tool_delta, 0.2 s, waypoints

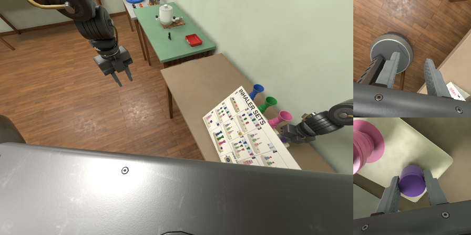R 561 615 195, 0 100 0, 94 0 -35, 37. L -222 369 378, 0 100 0, 77 0 64, 40. Camera 1540, 0 88 47, 100 0 0

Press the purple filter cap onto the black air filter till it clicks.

R500499509500500500489 L500500500500500500500
